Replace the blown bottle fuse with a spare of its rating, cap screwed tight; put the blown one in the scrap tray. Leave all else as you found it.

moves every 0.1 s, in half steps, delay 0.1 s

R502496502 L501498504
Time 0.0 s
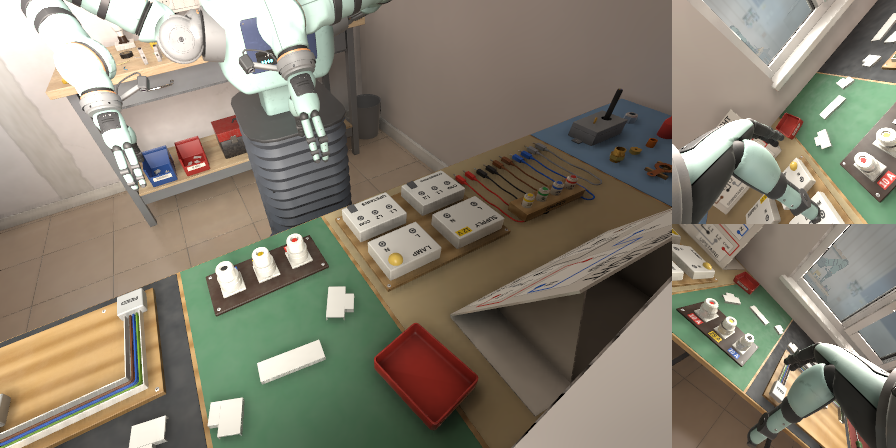C544 R395589391500600500538500407081t513490603i518589604m503590605e347504461 L482579386500600500462500593080t513510603i518411604m503411605e533527453

B503497498
L502496502 B511489494
B522479488
B532469483
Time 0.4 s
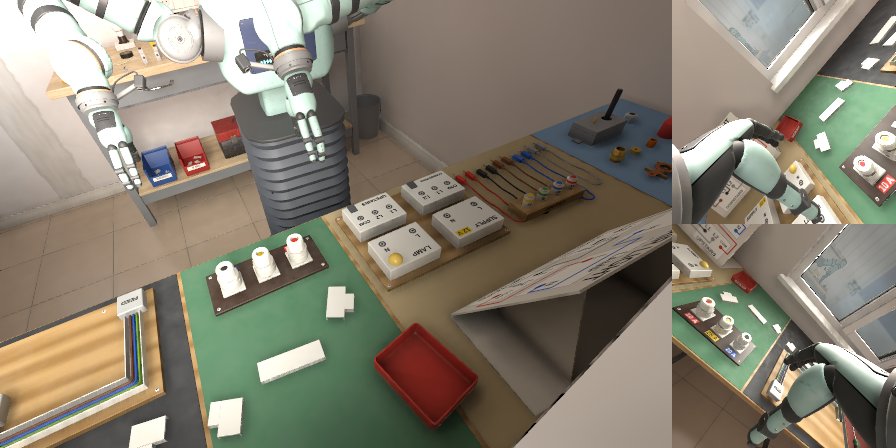C544 R392587388500600499536499407081t513490603i518589604m503590605e344505456 L478578381499600499464500593080t513510603i518411604m503411605e529527446

B538463480
B540460479
B540460479
B536464481
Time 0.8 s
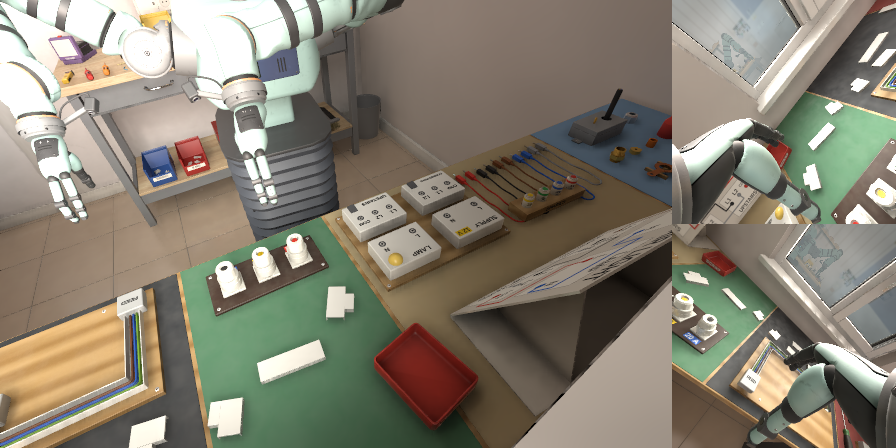C544 R370589364500600501529501404081t513490603i518589604m503590605e331505441 L456580351500600501471499596080t513510603i518411604m503411605e515527419

B529472484
B519481489
B508492495
R506492511
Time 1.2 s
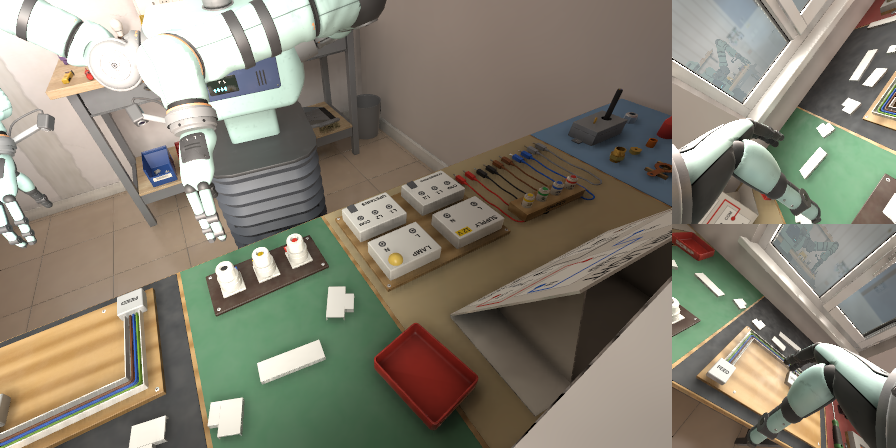C544 R363589358500600501526500404081t513490603i518589604m503590605e324504434 L448579343500600501473499596080t513510603i518411604m503411605e507526405

hold
hold
hold
hold
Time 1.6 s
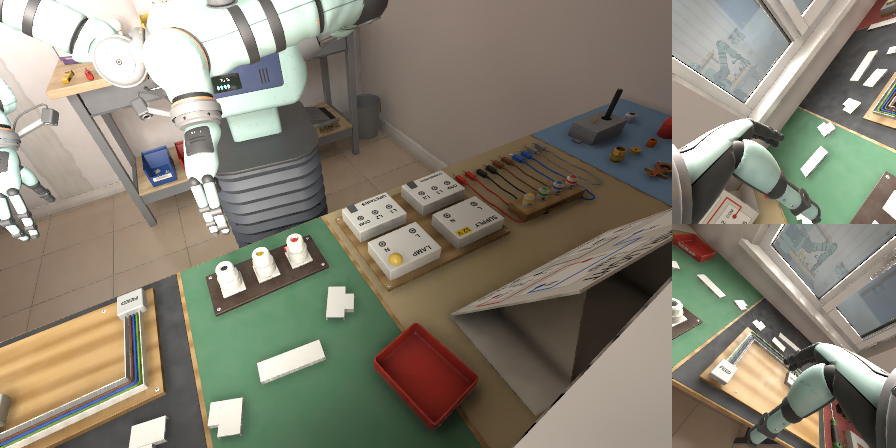C544 R363588359500600500527500404081t513490603i518589604m503590605e324504434 L449579344500600500473500596080t513510603i518411604m503411605e507527405

hold
hold
hold
hold
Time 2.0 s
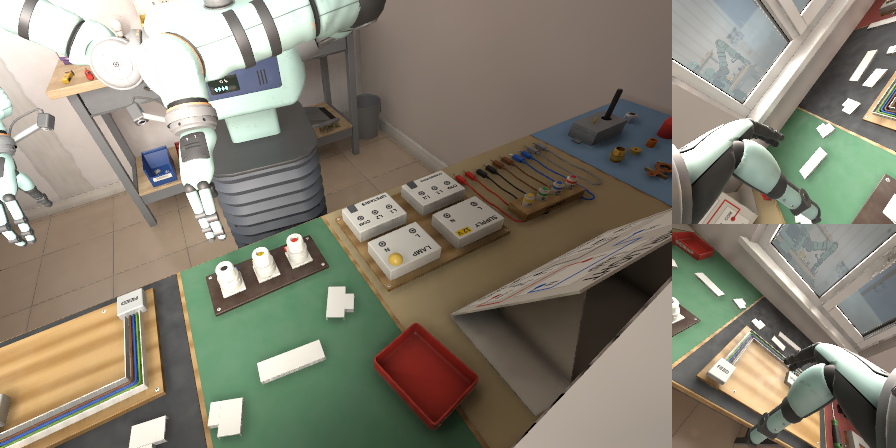C544 R363588359500600500527500404081t513490603i518589604m503590605e324504434 L449579344500600500473500596080t513510603i518411604m503411605e507527405

hold
Re488514498
Re480522500
R502498502t500501501i500499501m500498500e478526500 L502496502t500499501i500501501m500502500
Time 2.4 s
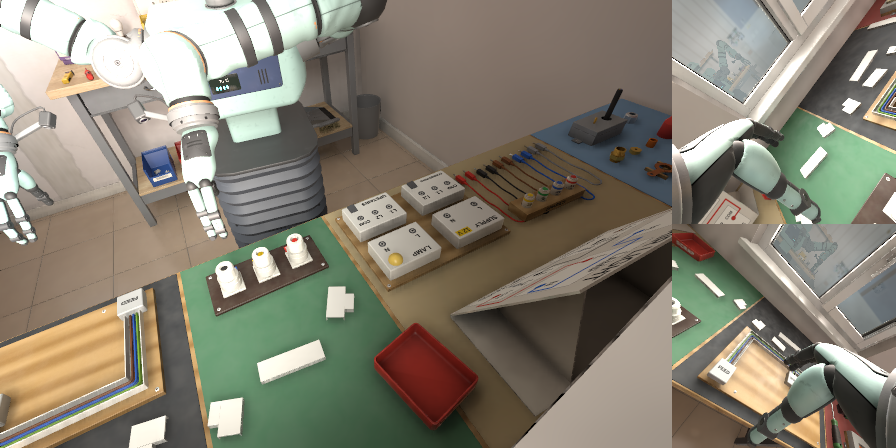C544 R363589359500600500527500404081t513490603i518589604m503590605e322506434 L448579344500600500473500596080t513510603i518411604m503411605e507527405

R523502498t500507501i500493501m500493500e475536481 L520494514499496496500t500493501i500507501m500507500
R548508493t500511501i500488501m500488500e469560456 L542490526500490490500t500489501i500512501m500512500
R574516485t500508501i500490500m500488500e451620426 L567486535499484486500t500485501i500510500m500512500
R589522480t500506500m500495500e449690401 L581486543499480482500t500487500i500506499m500512500
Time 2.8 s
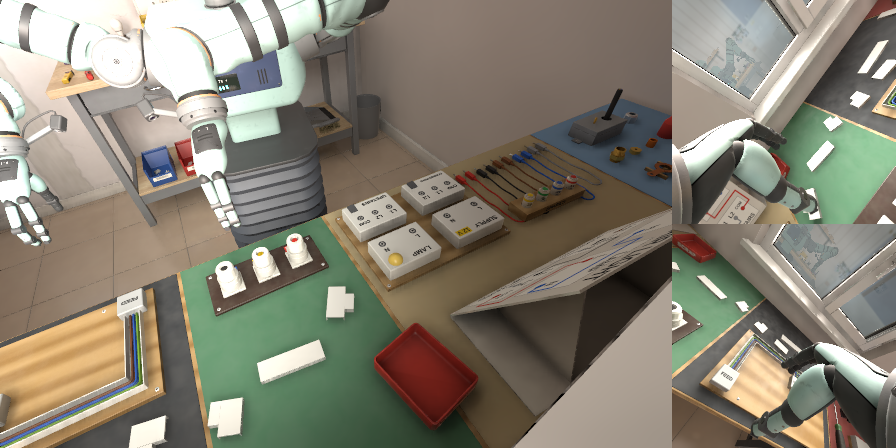C544 R373591357500600501527501404067t513499605i518577606m503579605e314521425 L457578348506600500467503594065t513500605i518423606m504421605e511523408

R601524480t500504500i500500499m500497500e487712382 L591484549502478478500t500489500i500507499m500511500
R613526484t500507500i500498500m500497500 L598482553505474474500t500495500i500504500m500505500
R623526494t501524499i500486500m500490499 L604480556505472474500t500497500i500504500m500504500
R625528505t500501500i500499500m500499500 L608482556505474474500t500501500i500501500m500501500
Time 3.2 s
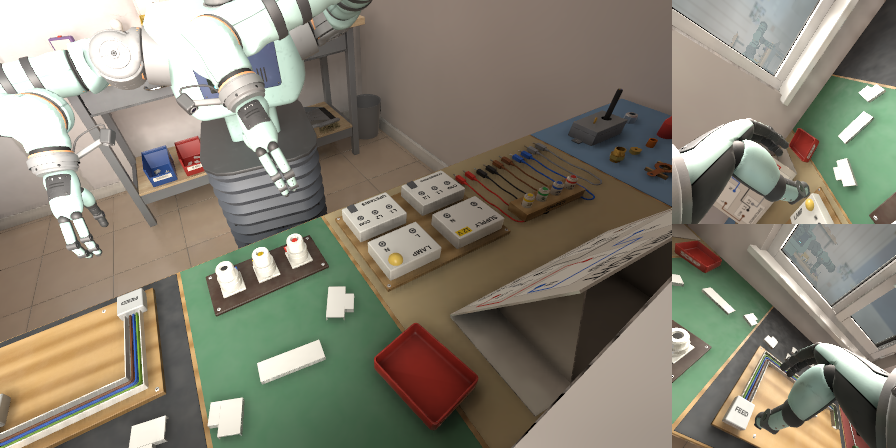C544 R399598353500600501526501404045t513513605i518569606m503571605e320559400 L481574360525597505449509586048t513490605i518429606m504431605e519513415

R623524515t500495500i500503500m500502500 L608480556507472475500t501484498i500510499m500505499
R620526522 L606480556507472475500t500499500i500502500m500501500
R613530527 L604482556509472473500t500489498i500508499m500505499e520472536
R604536529 L602482555511470474500t499506500i500498500m500499500e520478534
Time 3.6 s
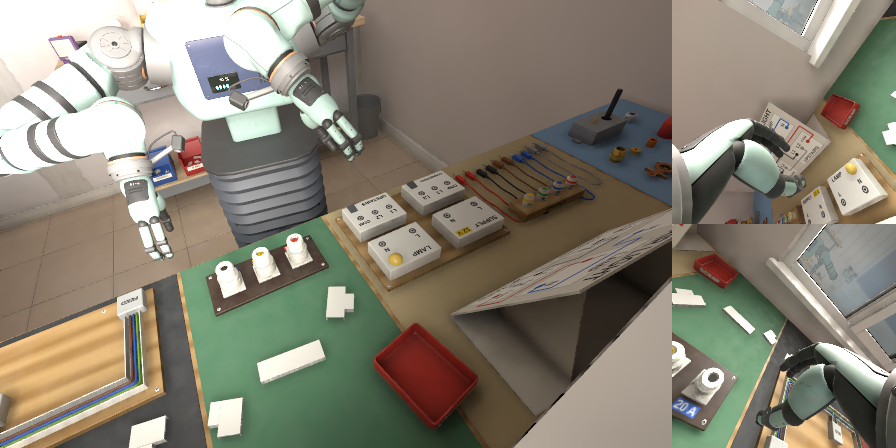C544 R422604356499600500526500404059t513504605i518575606m503575605e342571383 L502571371539591514437515576037t513484604i518434605m504433605e525504424

R577542522 L602482553511470476500e521480532
R538544513 L604480554511470476500e521480532
R511534508 L602482553512470478500
R501514506 L598482553512470478500
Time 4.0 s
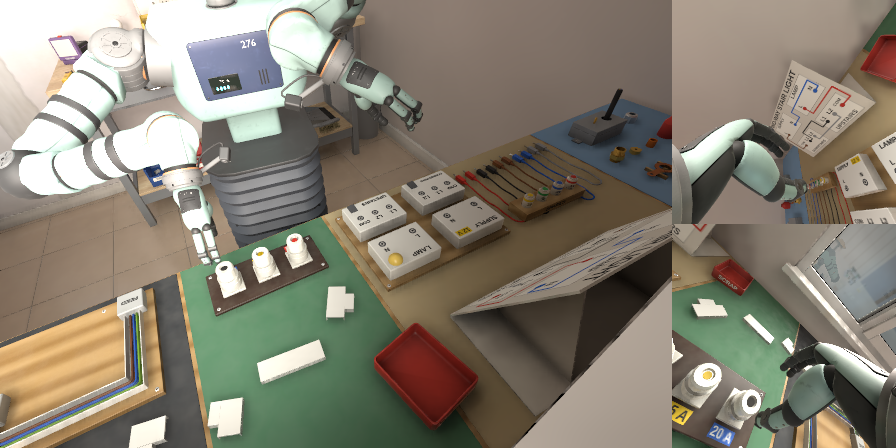C544 R433614359500600500527500404060t513503605i518575606m503575605e353579380 L527568384549581533423522560043t512488604i518433605m504432605e530500432

L583484544511474482500
L561488532508482487500
L537492519506490491500
L515496509
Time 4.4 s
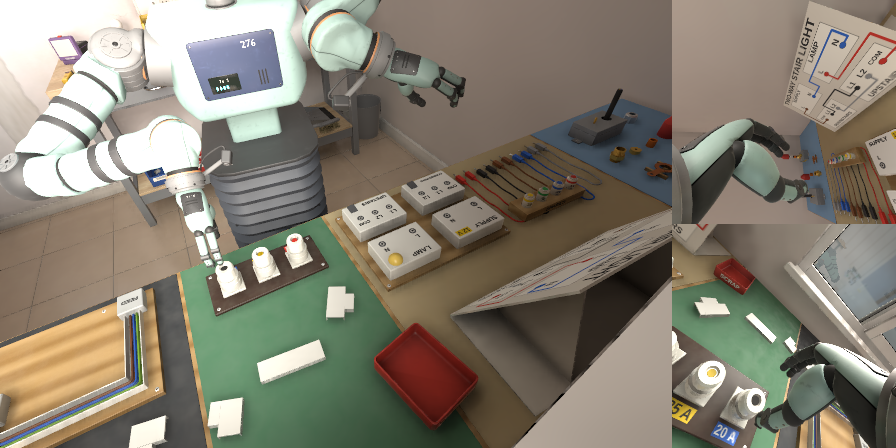C544 R433614359500600500527500404060t513503605i518575606m503575605e353580380 L538566390551575542419525552043t512488604i518433605m504432605e532498436

hold
hold
hold
hold
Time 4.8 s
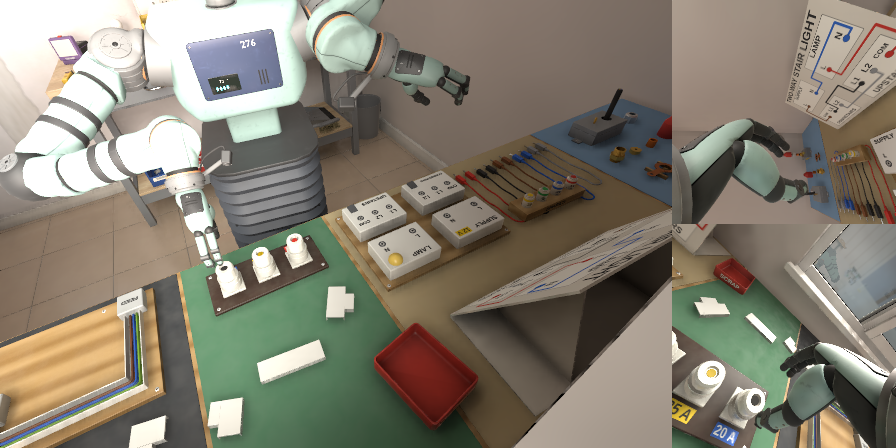C544 R433614359500600500527500404060t513503605i518575606m503575605e353580380 L539566390551574543419526552043t512488604i518433605m504432605e532498436

hold
hold
R500496502 L500496502
R500494502 L499494504
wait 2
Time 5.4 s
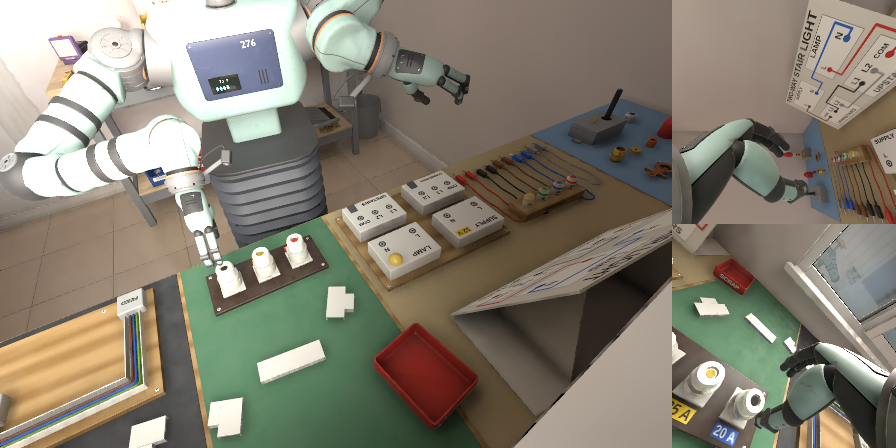C544 R433613359500600500527500404060t513503605i518575606m503575605e353579380 L539565390552574543419526552043t512488604i518433605m504432605e532498437

R500500502t500499500i500501500m500499500
R496516501t500504500i500497500m500495500
R494534501
R496544501m500495500
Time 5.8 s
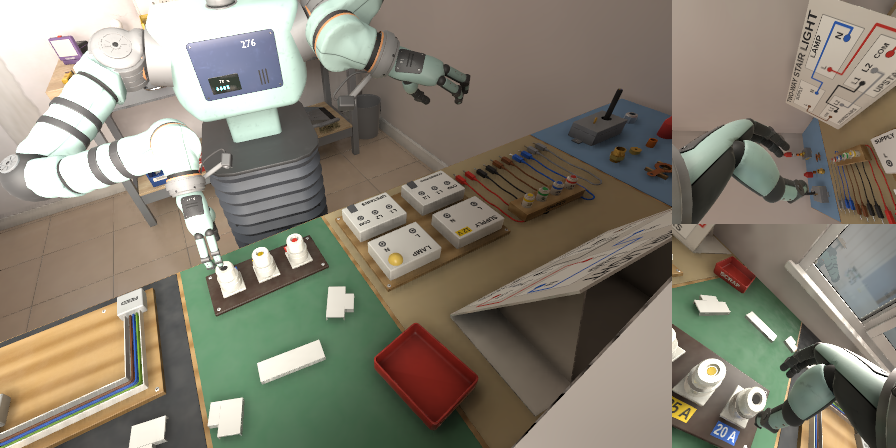C544 R432619359500600500527500404054t513506605i518573606m503571605e352582381 L539565390551574543419526552043t512488604i518433605m504432605e532498437

R498548502t500503500i500497500m500495500
R498542502t500503500i500497500m500495500
R500532502t500503500i500497500m500495500
R499526504t500503500i500496500m500495500
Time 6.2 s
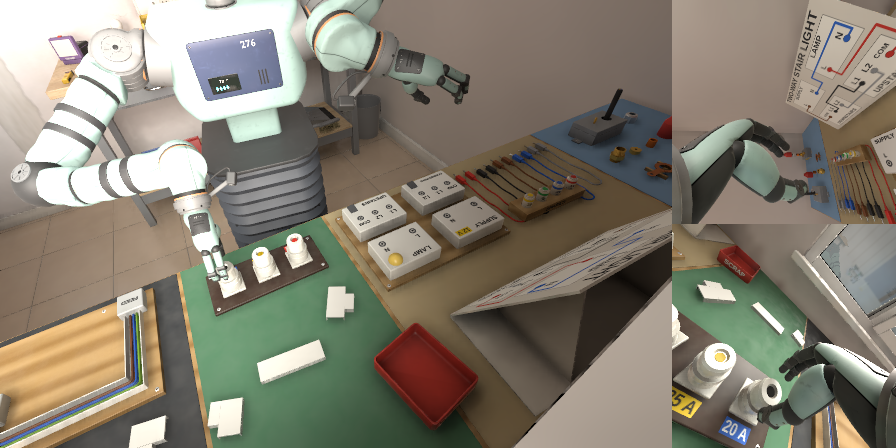C544 R432627359500600500527500404047t513509605i518570606m503566605e351587384 L539565390551574543419526552043t512488604i518433605m504432605e532498437

R499520504t500504500i500496500m500495500
Rt500504500i500496500m500495500
R500500502t500504500i500495500m500495500
Rt500504500i500495500m500495500
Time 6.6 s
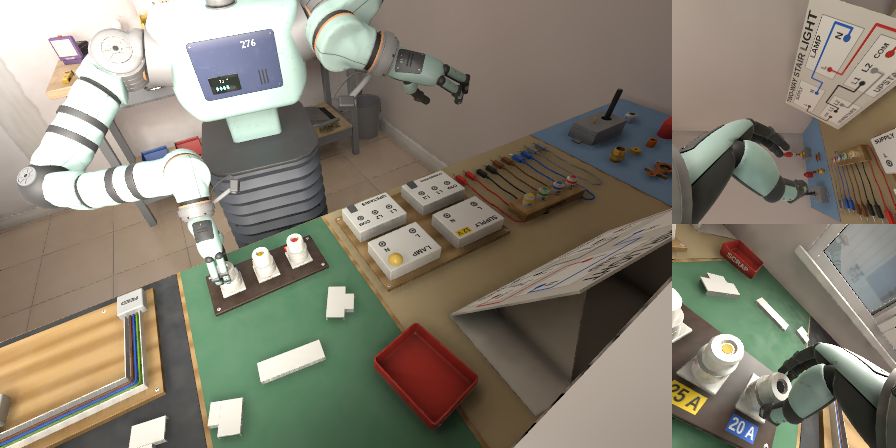C544 R432630359500600500527500404036t513513605i518564606m504560605e351589385 L539565390551574543419526552043t512488604i518433605m504432605e532498437

Rt500504500i500494500m500498500
Rt500505500i500494500m500501500
Rt500505500m500501500
Rt500507499i500494499m500496499
R500496502498498500500t501519495i500486496m500492498
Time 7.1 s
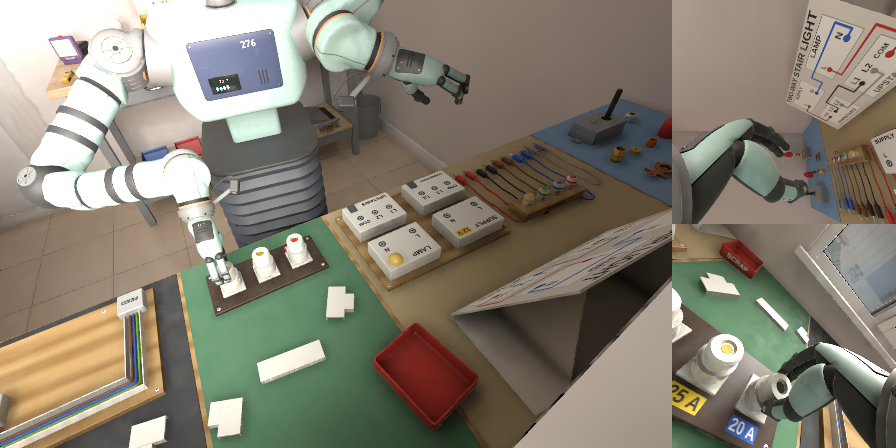C544 R432630359500600500527500404031t513517605i518561606m503560605e351589385 L539565390552574543419526552043t512488604i518433605m504432605e532498437

R500496502498496500500t502525492i499481494m500490497
R500496502500492500500
R500496502500488500500t502525492i499481494m501490497
R500496502500484500500
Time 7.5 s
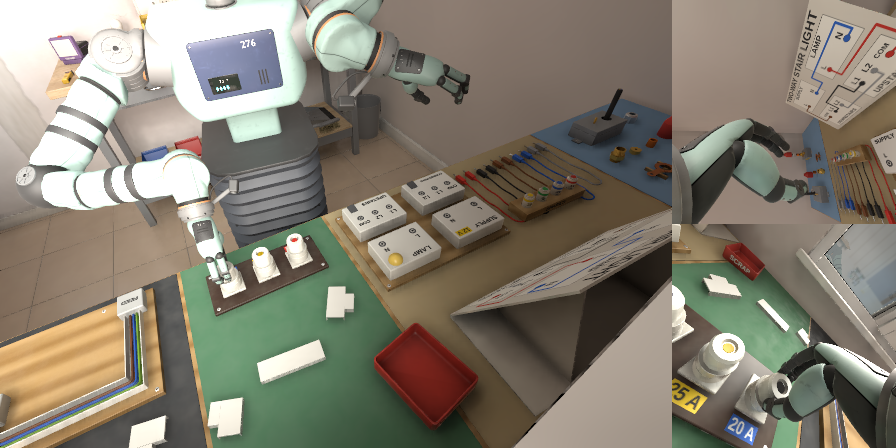C544 R432630359500600500531500405028t514518605i518559606m503558605e350588386 L539565390551574543419526552043t512488604i518433605m504432605e532498437

R500496502500482500500t501527491i499480494
R502496502500482500500t500530489i499478493m501490496
R502496502500482500500t499533487i499476492m501489496
R502496502500480500500t499534486i499475491m501488496
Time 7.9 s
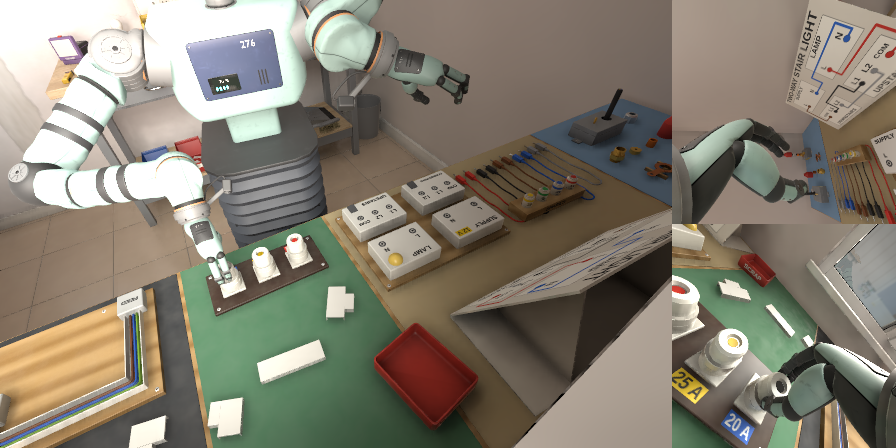C544 R432630359500600500544500410027t517518605i518559606m503557605e347586386 L539565390552574543419526552043t512488604i518433605m504432605e532498437

R502496502500480500500t498534486
R501496504500480500500t496534486
R499496504500480500500
R500496502500480500500
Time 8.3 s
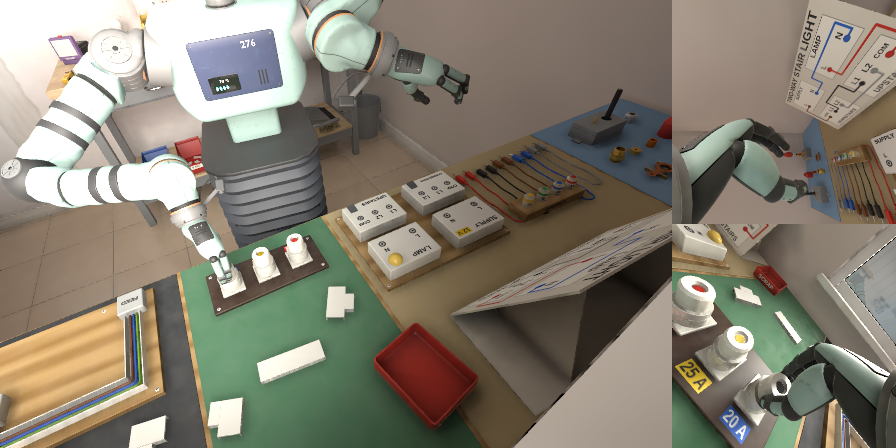C544 R432630359500600500555500417027t518519605i513559605m503557605e344584386 L539565390551574543419526552043t512488604i518433605m504432605e532498437

R500496502500480500500t494533486i504474490m501488495
R499496504500480500500
R501496504500476500500t491533486i501475490
R500496502500474500500t491533486i493479492
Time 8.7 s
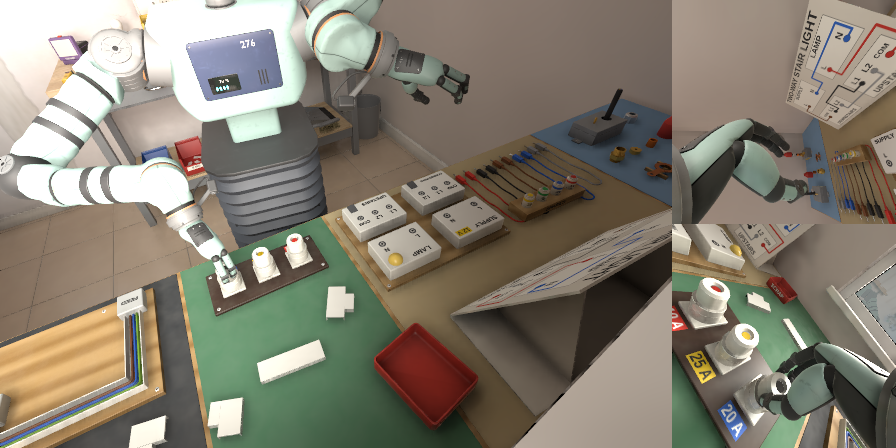C544 R432630359500600500567500425024t519520604i525556605m502557605e343582386 L539565390552574543419526552043t512488604i518433605m504432605e532498437

R498496502500474500500
R494496499500484500500
Rt492533486m503486494
R494496497500498500500
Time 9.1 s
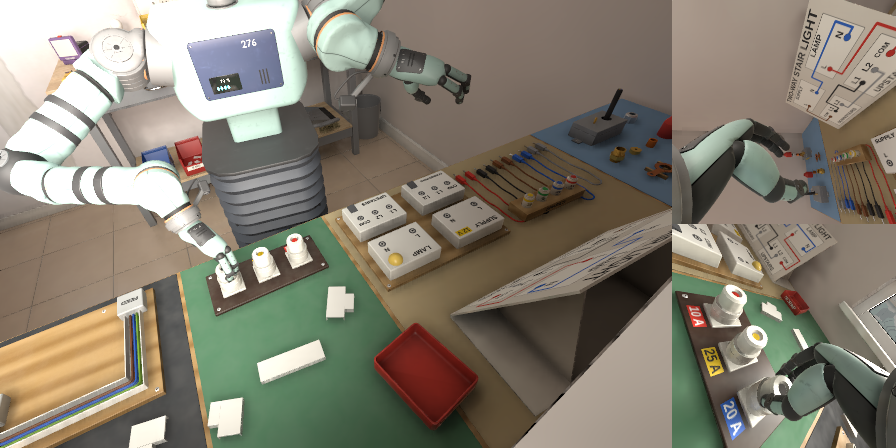C544 R433630359500600500576500435026t518520604i518557605m502558605e341581386 L539565390551574543419526552043t512488604i518433605m504432605e532498437

hold
R494496499500496500500t490534485i499477491
R494496499500490502500t490535484m502485494
R494498499500484502500
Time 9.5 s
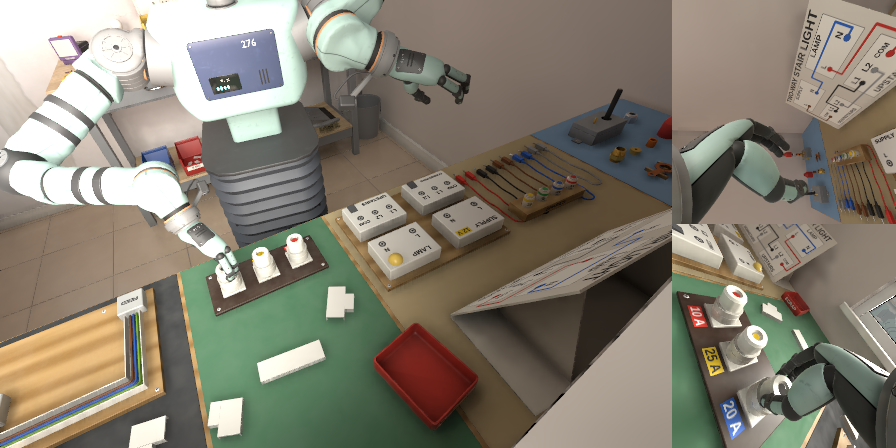C544 R433630359500600500578500438026t518520604i518557605m503558606e341580386 L539565390551574543419526552043t512488604i518433605m504432605e532498437

R494498499500482500500t490535484
R494496499500480500500t490535484
R494496497500480502500
R493498495500480502500
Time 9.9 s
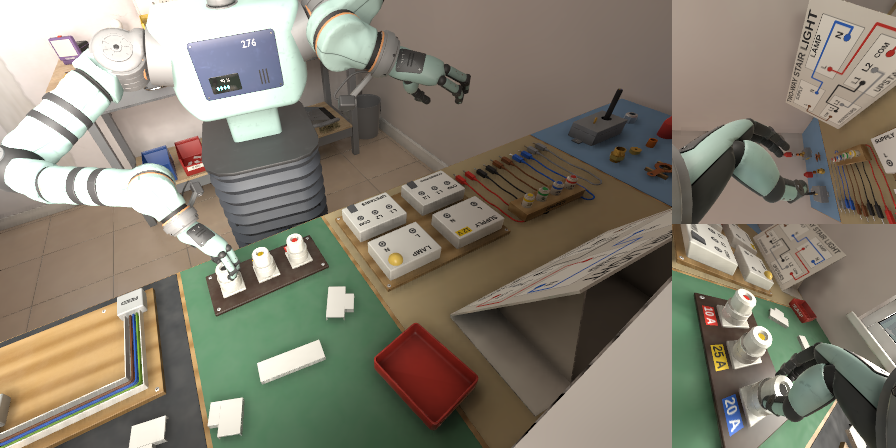C544 R433630360500600500585500448026t513520604i518557605m503560606e340578386 L539565390551574543419526552043t512488604i518433605m504432605e532498437

R493498493500482500500
R492498490500482500500t508535485i498478491m500484494
R492498488498482502500
R494498489498484502500
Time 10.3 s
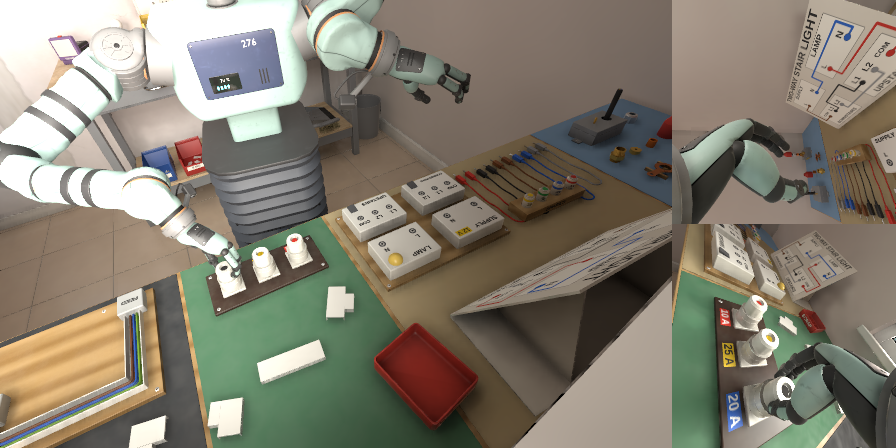C544 R433630361501600500592499461026t510519604i519555605m503560606e340576385 L539565391551574543419526552043t512488604i518433605m504432605e532498436

R493496493500490502500
Rt501536484m501486495
hold
Rt499536484
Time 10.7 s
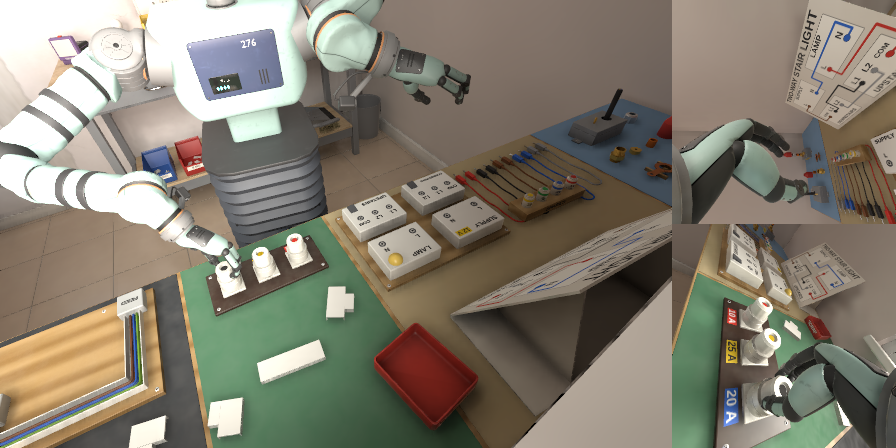C544 R433630360500600500594500467026t515519604i518556605m502558605e340575385 L539565390551574543419526552043t512488604i518433605m504432605e532498436

R493498495500498500500t497533486i499479491m502487495
R493498495500486500500t496530489i499481493m502488496
R493498495500470502500t495527490i498483494m502489496
R493498495500450502500t495525492i497485495
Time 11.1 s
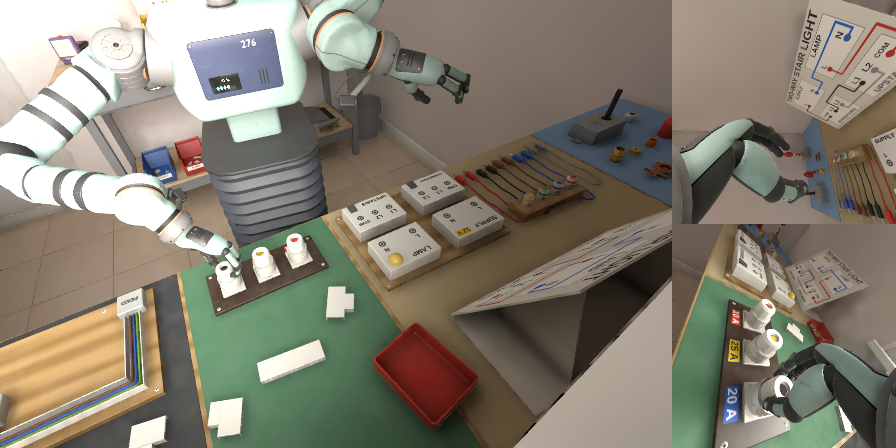C544 R432630360500600500599500483026t513519604i520556605m503560606e340574384 L539565390551574543419526552043t512488604i518433605m504432605e532498436

R493498495500432502500t495524492i497486495m501489496
R495498493500412502500t495522493m501489497
R495498493500394502500i497487496
R497498493500386500500t496521493m501489497
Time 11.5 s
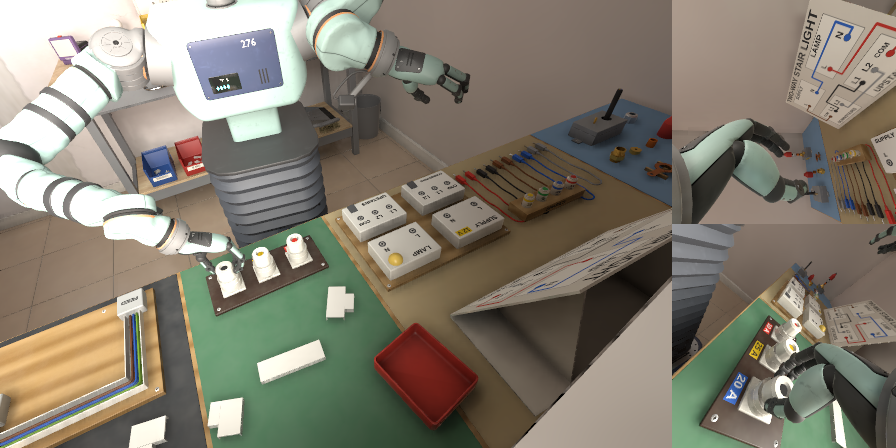C544 R432630360499600500591501541027t511519604i519557605m503560606e348574380 L539565391552574543419526552043t512488604i518433605m504432605e532498436

R499498494500386500500i498487496
R501496494500386500500
R501496494500386502500t496520494
R503496496498386502500t496519494
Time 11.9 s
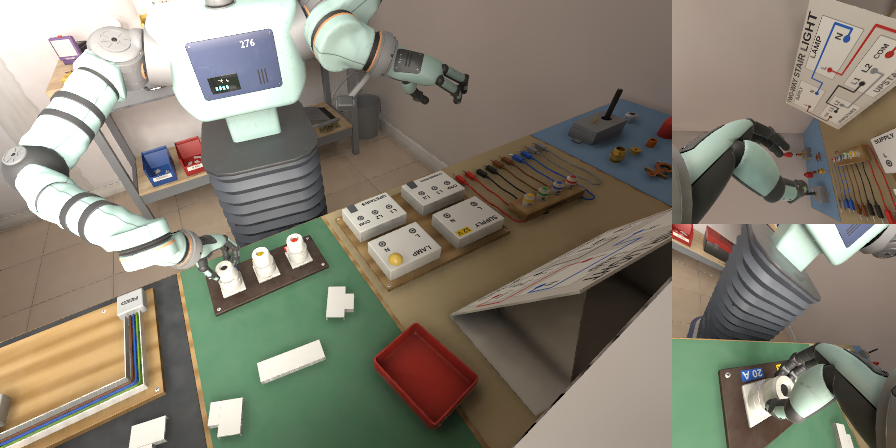C544 R431630359501600501529499596027t510520604i519557605m503561606e367574374 L538565390552574543419526553043t512488604i518433605m504432605e532498436

R504496499498384502500
R506496499498384502500i498488496
R506496501498386502500
R508496503498386502500e560464495
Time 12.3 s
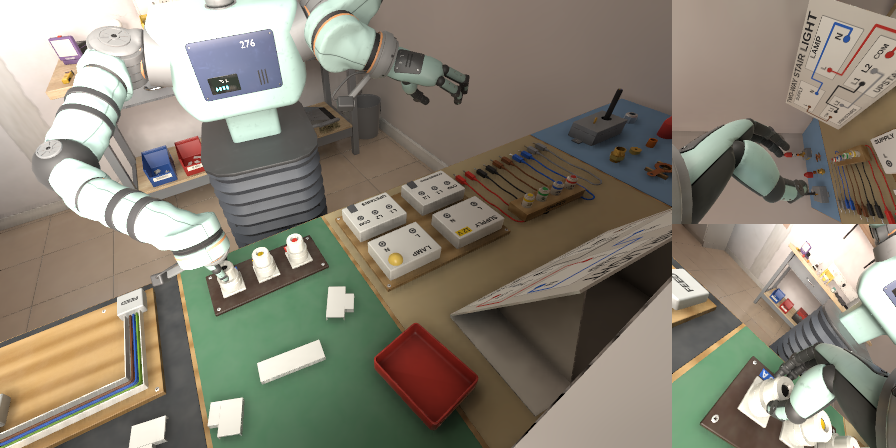C544 R431630358501600500438500578027t508518604i519555605m503560606e383571372 L539565390552574543419526552043t512488604i518433605m504432605e532498437

R508496503498384502500e548450493
R507496505498384502500e529464497
R505496507500386502500e509482498
R502496509500386500500e490492498
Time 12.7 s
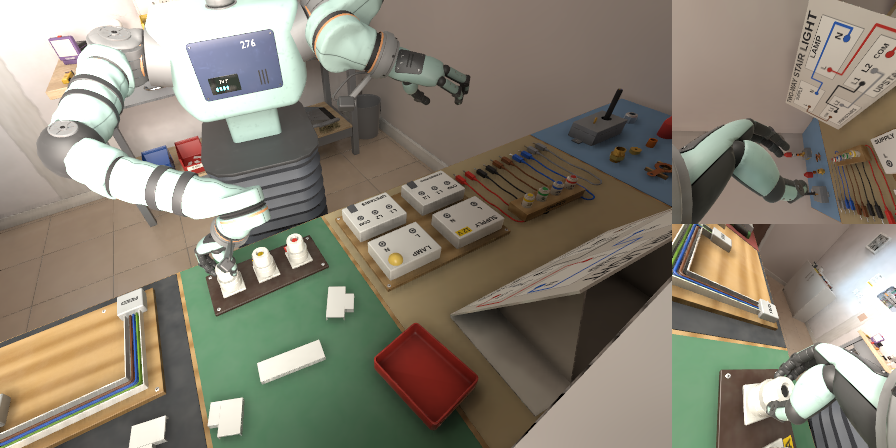C544 R432630357500600500400500504027t508518604i519555605m503560606e389562371 L539566390551574543419526552043t512488604i518433605m504432605e532498437

R502496509500394500500e474512499 Le505510495
R500496510500432500500
L497496506500498500500
R496496509500494500500
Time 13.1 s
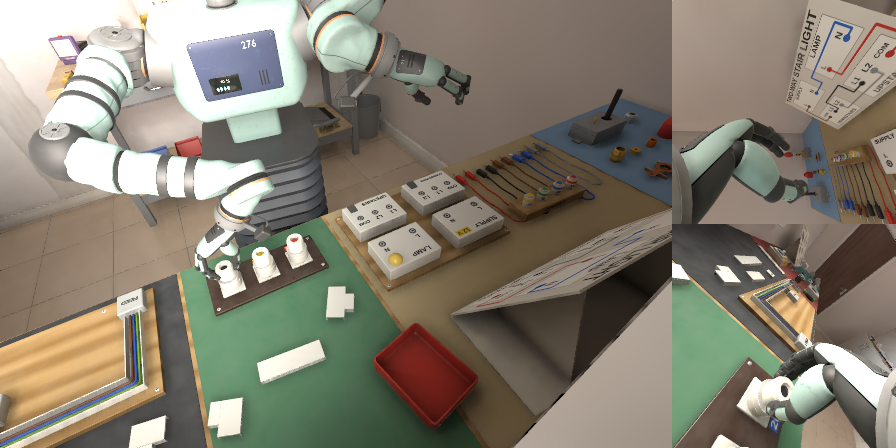C544 R433630357500600500407500464027t508518604i519555605m504560606e385564371 L539565390551574544418526552043t512488604i518433605m504432605e533498437

hold
R497496504500500500500t499521494i498490497m501490497
hold
hold
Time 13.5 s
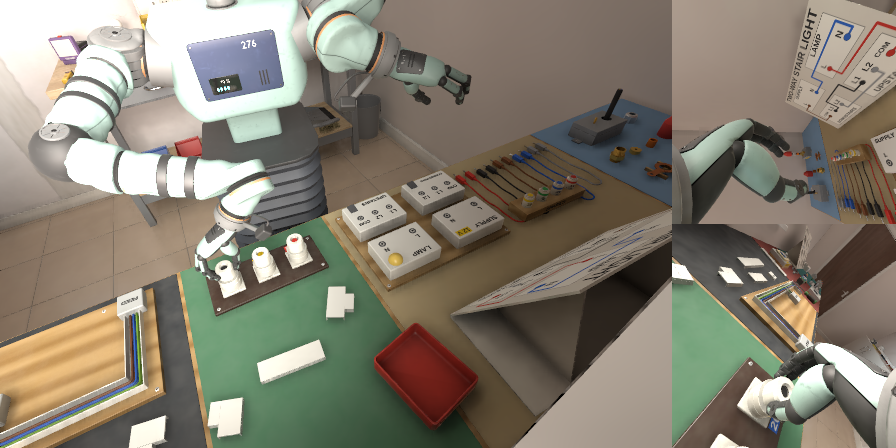C544 R433630357500600500407500464027t508518604i519555605m504560606e385564371 L539565390551574543418526552043t512488604i518433605m504432605e533498437

R497496506
Rt500518496i498491498m500492498 L498498502500502500500
R495496507500502500500t500507499i499496499m500496499 L491504496497512504500
R494496509498506500500t500499500i500501500m500501500 L482514489494526509500
